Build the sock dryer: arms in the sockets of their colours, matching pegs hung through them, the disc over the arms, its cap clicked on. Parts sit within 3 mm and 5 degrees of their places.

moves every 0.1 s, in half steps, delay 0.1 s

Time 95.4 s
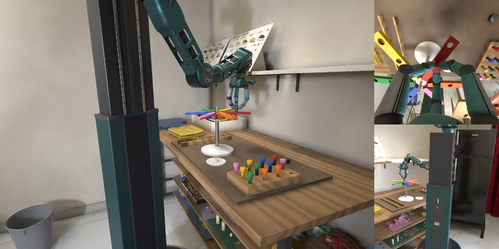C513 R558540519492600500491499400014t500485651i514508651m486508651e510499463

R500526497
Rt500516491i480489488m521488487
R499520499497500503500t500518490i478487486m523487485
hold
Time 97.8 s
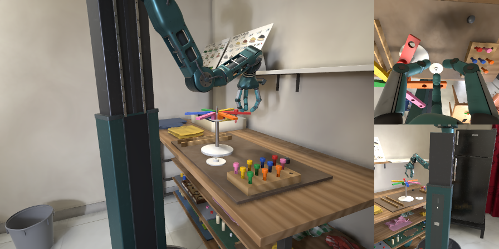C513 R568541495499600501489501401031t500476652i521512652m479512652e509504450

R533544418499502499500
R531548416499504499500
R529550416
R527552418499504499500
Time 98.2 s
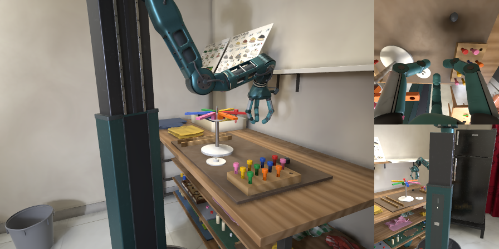C513 R574550479500600500486500401032t500476652i521512652m479512652e509504445

R529554422
R526558428500504500500
R525560435
R518554453499502499500
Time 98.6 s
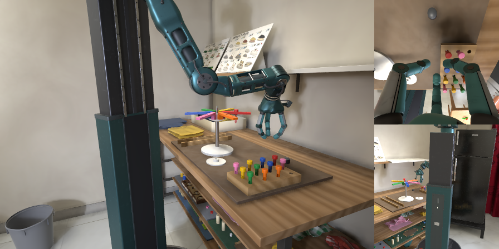C513 R580562461499600501484500401032t500476652i521512652m479512652e512504438

R510542473499502499500
R503522489
R499506499
hold
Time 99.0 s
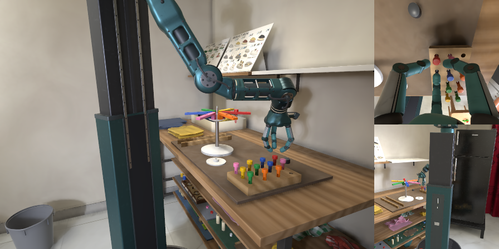C513 R583571454500600500482500402032t500476652i521512652m479512652e514502436

hold
hold
hold
R501516499
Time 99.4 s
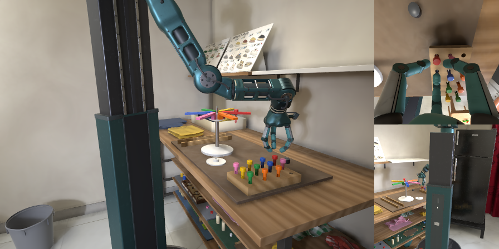C513 R582571454500600500482500402032t500476652i521512652m479512652e514502436

R501530499
R500532500
R500528500t500502500i499499500m502499500
R500518500t500504500i497498500m504498500
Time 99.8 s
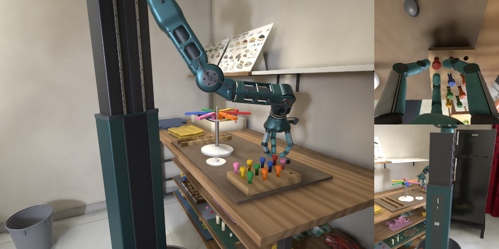C513 R583578454500600500482500402031t500476652i521512652m480512652e516501436

R500508500t500504500
Rt500504500i497498500m504498500
Rt500504500i497498500m504498500
Rt500504500
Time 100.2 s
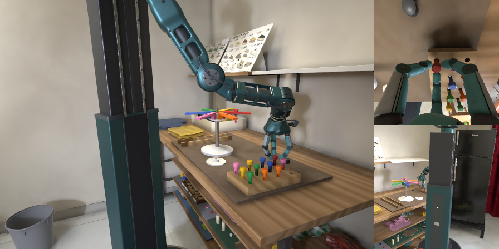C513 R583579454500600500482500402021t500481652i517510652m484509652e517501436

Ri497498500
Rt500504498i495497498m505497497
R500496500t500513493i483490490m517490489
R500476500t500521488i475485482m526485481
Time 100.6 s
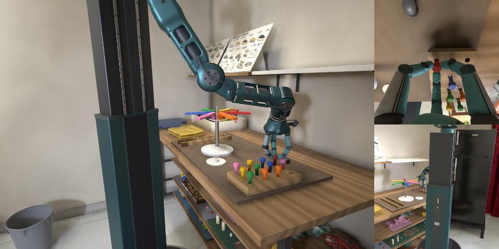C513 R583578454500600500482500402016t500484651i515509652m487508651e516501436

R500454500500498500500t500519490i476486484m524486484
R499444501497484497500t500518490
R499448507491464492500i476486484m524486484
R499462516487444487500
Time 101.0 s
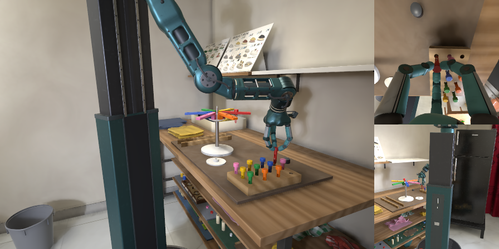C513 R583569454502600498491499400014t500485651i514508651m487507651e514502436

R499476521486432486500m523487484
R500482525484428485500
R500486528486426483500i477487485m523487485
R498488531486426483500
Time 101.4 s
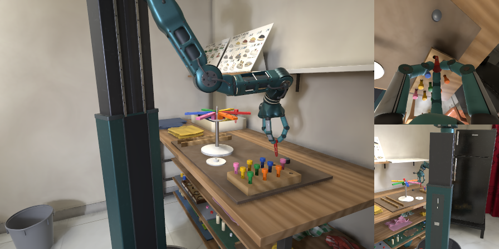C513 R583563460519598492546484413014t500485651i514508651m487507651e515502441

R499490533486426483500
R502492535487426482500
R505490538488426483500
R503490540488426483500
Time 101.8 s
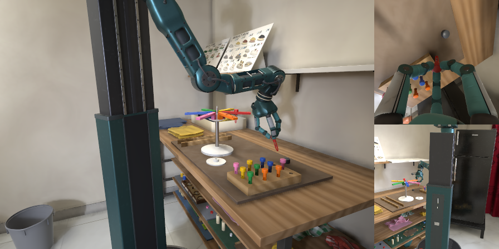C513 R584561468535593498582468453014t500485651i514508651m487507651e513502445

R506488540488426480500
R506488540488426480500t500517490i478487485m522487485
R506486542488426480500
R508480544488426483500
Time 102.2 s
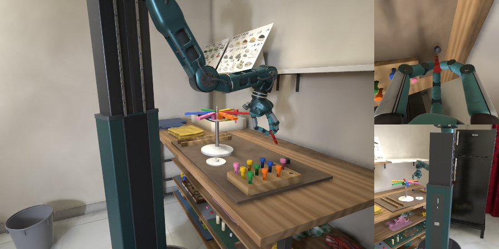C513 R585558477546588513588453506014t500485651i514508651m487507651e512502449

R508478544487426485500
R508474544486424486500t500518490i477486484m523487484
R505468547484424487500
R503462548484424490500
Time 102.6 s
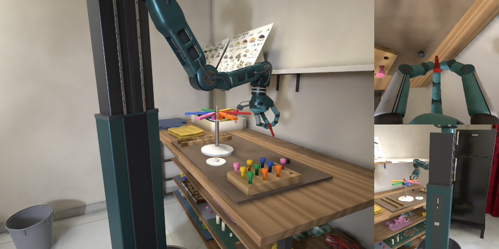C513 R587553486544585528568448551014t500485651i514508651m487507651e513501452

R501460548483424492500
R499456550480426492500
R496452550479426493500
R492446551476426496500
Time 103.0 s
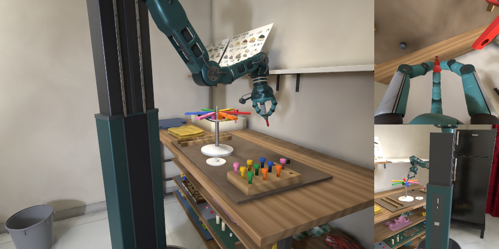C513 R586542498528588538518457588014t500485651i514508651m487507651e517496460

R487442551475426498500
R479440550473428499500
R475442548472428500500
R467446546470428502500
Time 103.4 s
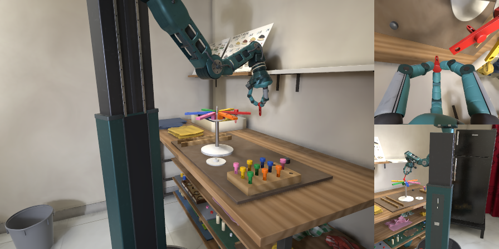C513 R582530509509595529467476591014t500485651i514508651m487507651e520490471

R462454542469430503500
R462474533469434503500
R465494525470440505500
R476508516477456503500
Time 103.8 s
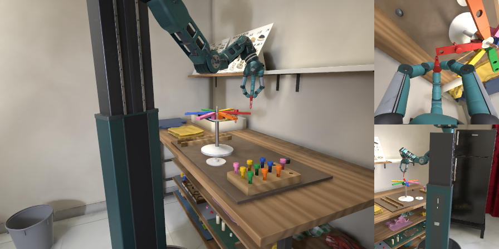C513 R573524516497600507426493567014t500485651i514508651m487507651e518486480

R487514507487474502500
R496512501496488501500
hold
hold
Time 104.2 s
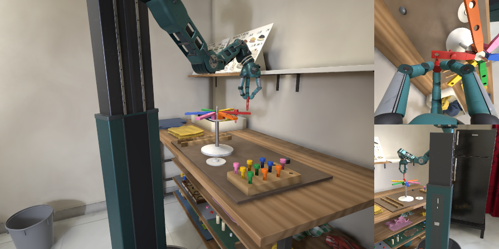C513 R572526517495600500418496558014t500485651i514508651m487507651e516486481

hold
hold
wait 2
R497498500
hold
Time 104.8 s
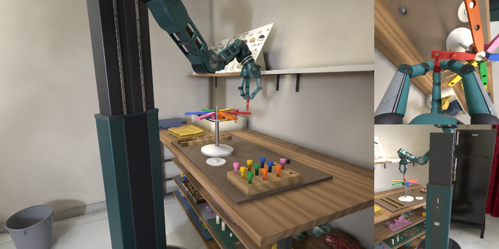C513 R572526517496600501419496558014t500485651i514508651m487507651e516486481

hold
R500500500t500517490m523488485
hold
R503502500499500501500
R504506499497500503500
R503512497
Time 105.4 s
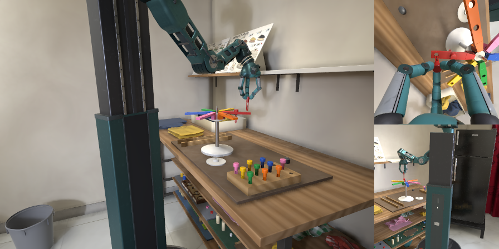C513 R572526517495600500419496558014t500485651i514508651m487507651e517485481

R501520499499500501500
R497530500
R497538500
R497542500
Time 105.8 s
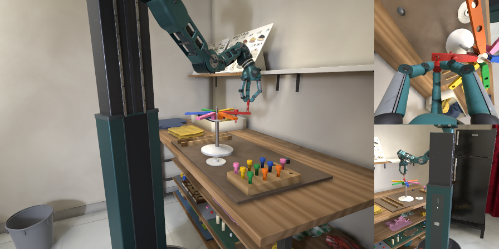C513 R572531517494600499419495558014t500485651i514508651m487507651e516486480

R497544500
R497546500500500503500t500518490i476486483m523487484
R499544499502500507500i475486483m524487484
R501540499502500510500t500519489i475485482m525487483
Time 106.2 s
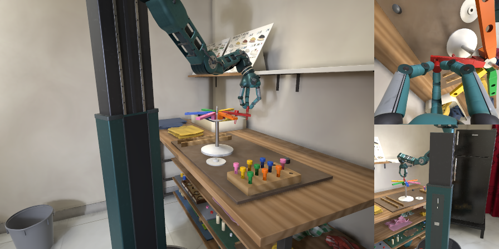C513 R572540517493600499419494558014t500485651i514508651m487507651e516486480

R500538500502500510500
R499530499500500508500
hold
R497514497500500503500i474485481m526486482
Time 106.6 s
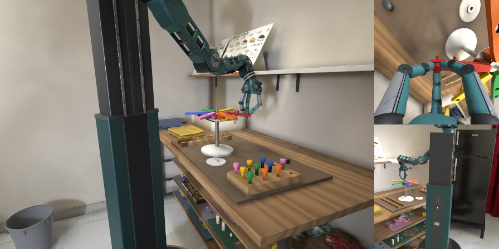C513 R572544517487599500419489558014t500486650i514508650m487507651e518484480

Rt500520489i472484480m527485481
Rt500521488i471483478m529484479
Rm529484479
Rm529484479
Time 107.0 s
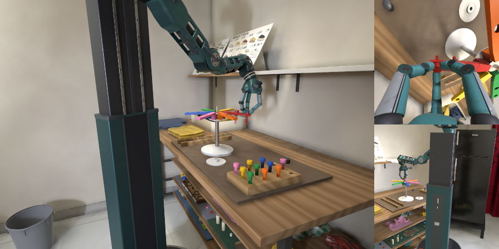C513 R572544517487599500419489558014t500486650i514508650m487507651e519484480

hold
hold
hold
hold
hold
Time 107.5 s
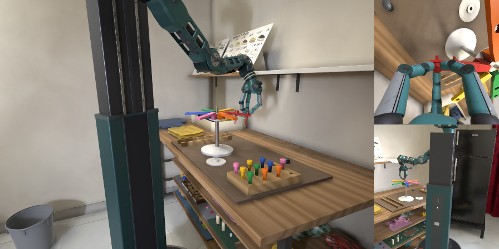C513 R572544517487599501419489558014t500486650i514508650m487507651e519484480

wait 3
Rm529485478
Rm529485478
Rm529485478
Rm529485478
R497514500m529485478
R497518500m529485478
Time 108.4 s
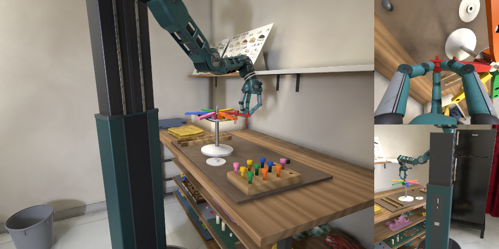C513 R572545517487599501419489558014t500486650i514508650m487507651e519484480

R497520500m529485478
Rm529485478
Rm529485478
Rm529485478
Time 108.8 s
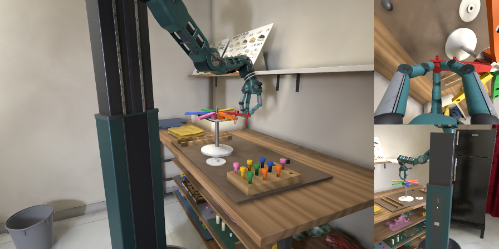C513 R572545517487599501419489558013t500486650i514508650m487507651e519484481

Rm529485478
Rm529485478
Rm529485478
Rm529485478
Rm529485478
Rt500521488m529485478
Rm529485478
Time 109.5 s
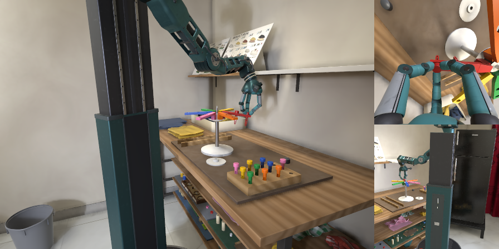C513 R572545517487599501419489558014t500486650i514508650m487507651e519484481

Ri471484479m529485478
Ri471484479m529485478
Ri471484479m529485478
Ri472484479m529485479
Rm529485479
Rt500521488i472484480m529485479
Rm529485479
Rt500519490i474486483m526486482
R497504497500500497500t500509496i488493493m513493493
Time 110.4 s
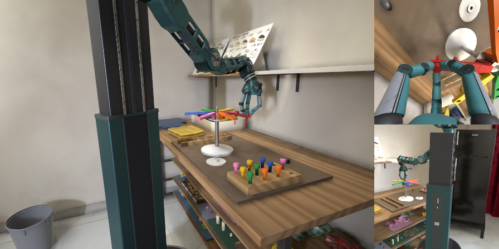C513 R572546517486599501419489558014t500485651i514508650m487507651e519484481

R496494499498500493500t500499500i499500500m500500501
R496486499497500492500i501500500m499500500
R496482499498500490500t500499500i501501500m499501500
R497484500t500499499i501501499m499501499
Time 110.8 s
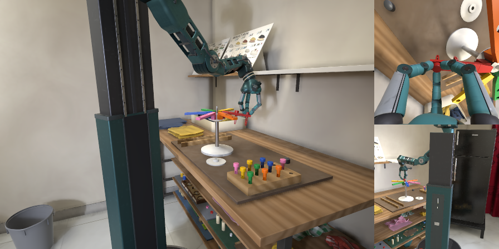C513 R572544517491600500419493558018t500483651i516509651m486508652e516487480

R497492500500500497500t500497499i502501499m497502499
Rt500496499
Rt500496500i502501500m498501500
Ri500500501
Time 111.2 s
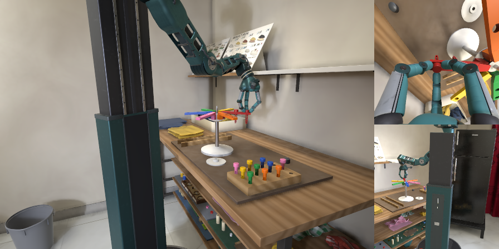C513 R571542517494600500419495558022t500481650i517510650m483510651e515488480

Rt500498501i501501501m497501501
hold
Ri501501501
R500486500
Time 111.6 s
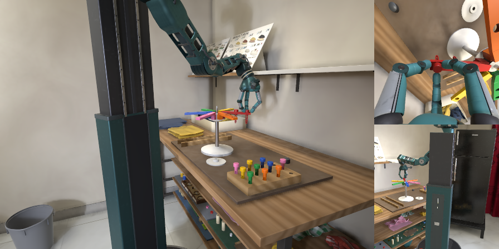C513 R571542517494600500419495558027t500478651i518510650m481511652e515487480

R501464499
R493452479499506499500i501501501
R481452448499514499500t500499501m499501501
R472470423499516499500t500498501i502501501
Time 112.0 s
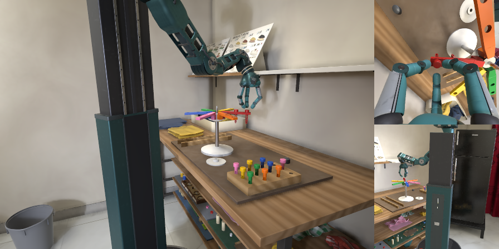C513 R570534514494600499421496561029t500477651i519511652m480511652e514490477

R469490408499512499500
R469508403497510500500
R470520404499508501500m499500500
R472528408499508501500
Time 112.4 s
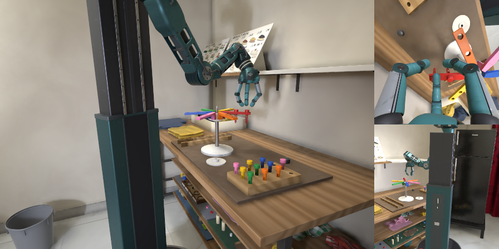C513 R564533494496600499427497568032t500476652i521512652m479512653e506501464

R472532408497508503500
R473536410497508506500
R476542413499508504500
R480550414
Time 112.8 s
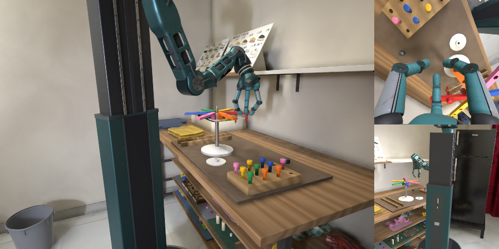C513 R558540474493600499431496572032t500476652i521512652m479512653e498508451

R486556420499498499500
R490564424499494496500
R492568428500492494500
R495572434501492493500
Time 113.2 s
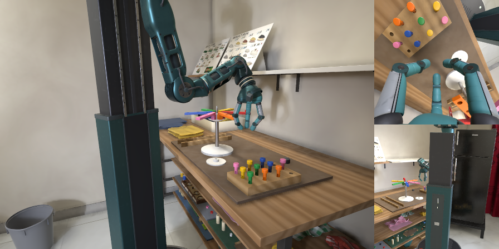C513 R555553456494600499430497571032t500476652i521512652m479512653e486512441

R496574441501490493500
R497566455501490493500
R497552472501492493500
R500532486
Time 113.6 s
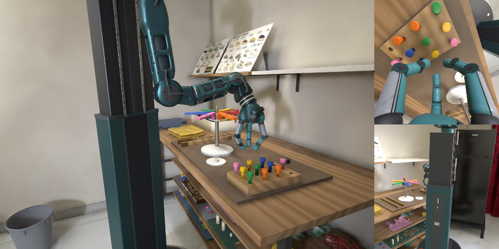C513 R554568445499600500425499566032t500476652i521512652m479512653e478513437

hold
hold
R500500500
hold
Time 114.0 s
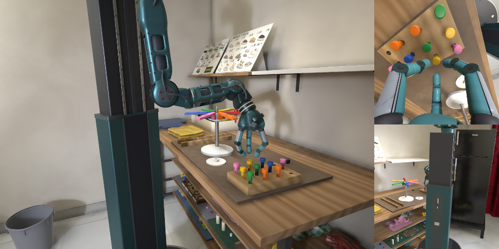C513 R554571444500600500424500565032t500476652i521512652m479512653e477513437

R501512499
R501526499500498500500
R501532499
R500532500i499500500m501499500
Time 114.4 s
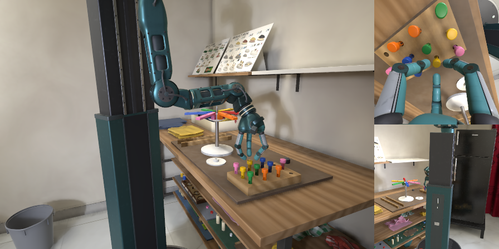C513 R554576443500600500423500564032t500476652i521512652m479512653e478513437

R501522501t500504500i496498500m505497500
R501510501
R500502500t500504500i496498500m505497500
Rt500504500i496498500m504497500
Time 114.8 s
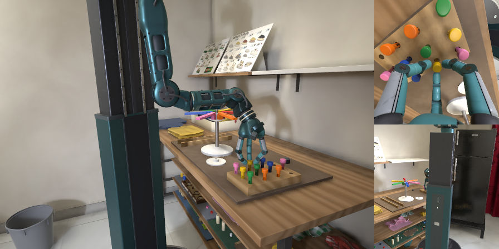C513 R555579443500600500423500564024t500480652i518510652m483510653e478513437

Rt500504500i496498500
Rt500501500i499499499m502499499
Rt500507497i490494495m511494494
Rt500514492i481489488m520488487
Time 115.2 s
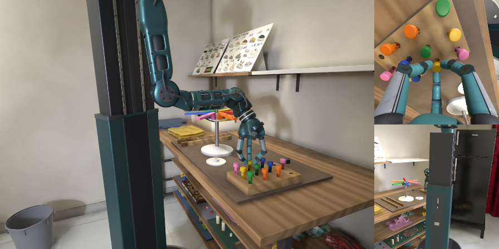C513 R555579443500600500423500564017t500482652i515509652m486508652e478513437

R500484500t500518491i478487486m523487485
R500460500t500517491
R499434504497498500500t500517491i478487485m523487485
R494414511496498501500
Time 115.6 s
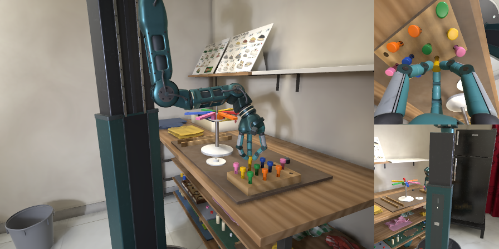C513 R555571444500600499423501564014t500484651i513508651m488507651e477513437

R490404521494496503500m522487485
R488402533494492503500
R486402543494488503500
R485402550494486503500
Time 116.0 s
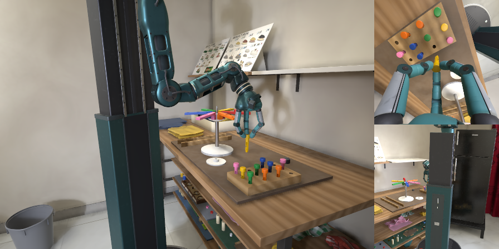C513 R552549450499600495420502560014t500484651i513508651m488507651e480513439

R487406557496482501500
R488412561497480503500
R492420571499476501500
R498430582501472499500
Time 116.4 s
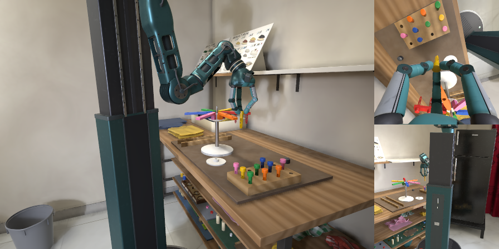C513 R549529464500600493411504546014t500484651i513508651m488507651e489511446

R503444592501472499500
R504456599501472499500
R506468603501472501500
R506478606501474504500
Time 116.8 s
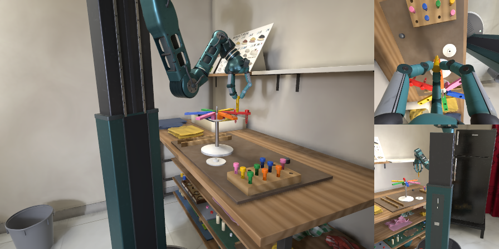C513 R550520482503600493404505529014t500484651i513508651m488507651e495508455

R504484607503478506500
R503486609503480508500
R501492607503482508500
R499496608503482508500i479487486
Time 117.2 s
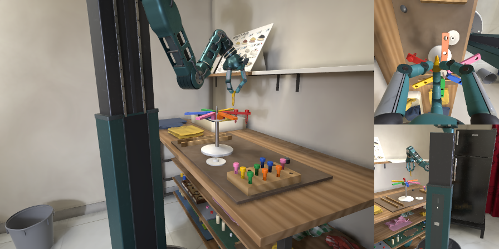C513 R551516509498600494401498511014t500484651i513508651m488507651e502499473

R499502608503480506500
R497508606506478503500
R496520599506476500500i479486486m521487486
R496530591504476499500i479486486m521487486
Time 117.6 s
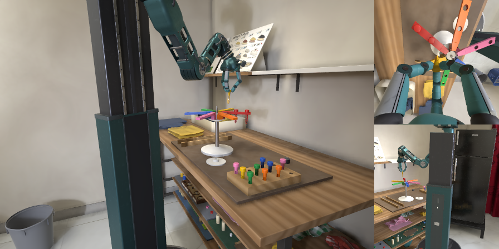C513 R550518533495600495400495494014t500484651i513508651m488507651e504490485

R498534562504482499500i479486486m521487486
R499532533504488499500t500518490i479486486m521487486
R500522511503494497500i479486486m521487486
Ri479486486m521486486
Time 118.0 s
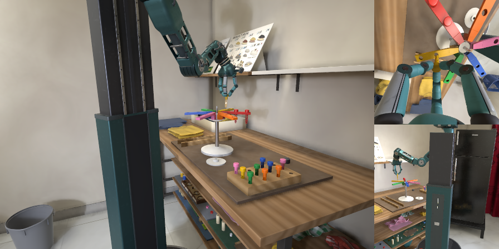C513 R549525542497600496401496483014t500484651i513508651m488507651e503489487

R501502499i479486485m521486485
Ri479486485m522486485
Ri479486485m522486485
Ri478486485m522486485
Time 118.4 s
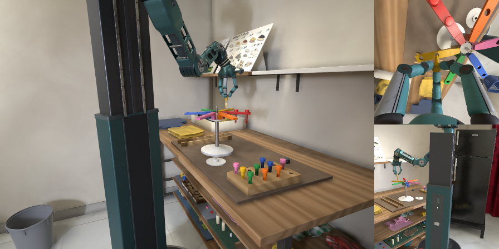C513 R549525542497600496401497483014t500484651i513508651m488507651e503489487

R499500499501500499500i478486485m522486485
R497506497504500496500i479486485m522486485
R496514496504500496500i479485485m522486485
R496522496503500497500i479485485m522486485
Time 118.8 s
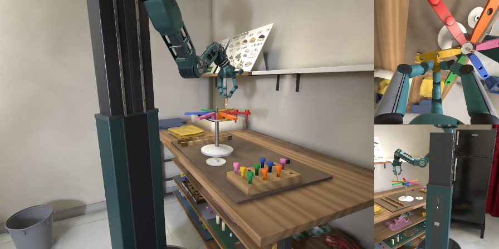C513 R549527541499600498401499483014t500484651i513508651m488507651e501491485

R499530499i479485485m522486485
R500542497i479485485m522486485
R501546499i479485485m522486485
R499546499499500501500i479485485m522486485
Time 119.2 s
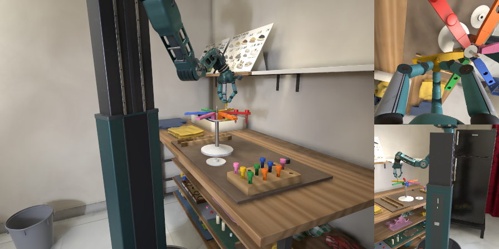C513 R549535541500600499401500483014t500484651i513508651m488507651e500493483

R497546497497500503500t500519490i479485486m522485485
R499544499496500504500i478485485m522485484
R500536500494500503500i478485485m522485484
R500522500i479485485m522485484
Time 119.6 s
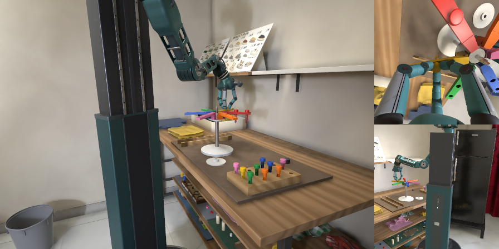C513 R549541541498600497401498483014t500484651i513508651m488507651e500493483

R500518497499500501500t500518490i477486484m524486483
hold
Rt500519490i476486484m525486482
R500516497t500512494i484491491m517490490
